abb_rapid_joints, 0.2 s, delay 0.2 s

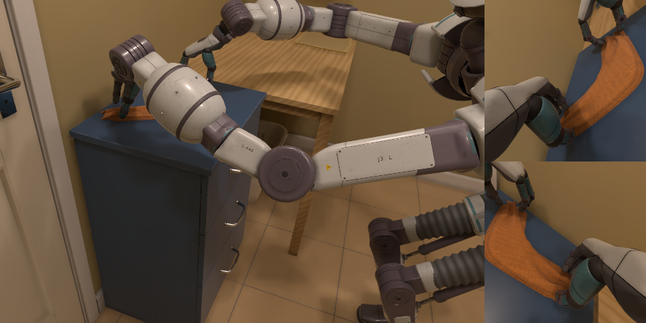R joints 118 53 -81 97 57 -70 53, 873 -283 253, 0 0 -100, 100 -9 0, 46, tips 21 25 153, 30 91 155, 6 91 154. L joints 101 7 -33 57 55 -67 -44, 1030 -28 254, 30 -5 -95, -42 89 -18, 45, tips 21 -25 153, 30 -91 155, 6 -91 154. Torso joints 283. Base. Camera 587 892 759, 7 -82 -56, -98 -15 10
T_ROB_R: MoveAbsJ [118.3,53.0,-80.6,97.3,57.0,-70.0,53.0], vmax, fine, tool0;
T_ROB_R: g_MoveTo 45.5;
T_ROB_R: Set_thumb [21.3,24.9,153.1];
T_ROB_R: Set_index [29.7,90.5,154.6];
T_ROB_R: Set_middle [6.0,91.2,154.3];
T_ROB_L: MoveAbsJ [100.6,7.0,-32.6,57.1,55.2,-67.4,-44.1], vmax, fine, tool0;
T_ROB_L: g_MoveTo 45.4;
T_ROB_L: Set_thumb [21.4,-24.9,153.3];
T_ROB_L: Set_index [30.2,-91.0,154.9];
T_ROB_L: Set_middle [5.5,-90.5,154.4];
Set_torso [283.0];
Set_base [0.0,0.0,0.0];

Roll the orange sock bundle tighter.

T_ROB_R: MoveAbsJ [120.3,51.5,-79.3,96.0,61.5,-69.3,45.5], vmax, fine, tool0;
T_ROB_R: g_MoveTo 50.5;
T_ROB_R: Set_thumb [21.2,21.5,153.1];
T_ROB_R: Set_index [29.7,94.2,154.6];
T_ROB_R: Set_middle [5.9,93.9,154.4];
T_ROB_L: MoveAbsJ [91.1,13.0,-30.1,80.6,50.2,-68.7,-28.3], vmax, fine, tool0;
T_ROB_L: g_MoveTo 43.4;
T_ROB_L: Set_thumb [21.4,-26.0,153.2];
T_ROB_L: Set_index [30.2,-90.0,154.9];
T_ROB_L: Set_middle [5.5,-89.6,154.4];
